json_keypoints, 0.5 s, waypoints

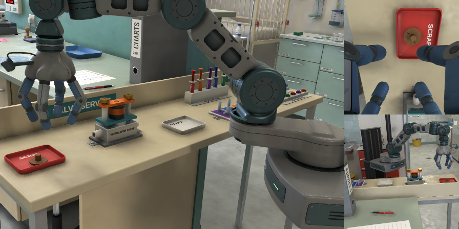R 709 15 126, 1 0 -100, 0 -100 0, 68, tips 0 -44 158, 43 0 157, 0 43 157, -43 0 157. Base. Camera 437 852 439, -1 -94 -33, -100 -1 6
{"arm": {"points": [707.5, 14.9, 246.0, 708.5, 59.3, 126.2, 708.8, -28.9, 125.9], "thumb": [0.0, -44.0, 157.5], "index": [43.2, 0.0, 157.4], "middle": [0.0, 43.2, 157.4], "ring": [-43.2, 0.0, 157.4]}, "base": [0.0, 0.0, 0.000]}

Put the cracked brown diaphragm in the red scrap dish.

{"arm": {"points": [687.7, 13.8, 268.9, 687.7, 59.0, 149.1, 687.9, -30.8, 148.8], "thumb": [0.0, -44.6, 157.5], "index": [44.4, 0.0, 157.3], "middle": [0.0, 44.4, 157.3], "ring": [-44.4, 0.0, 157.3]}}
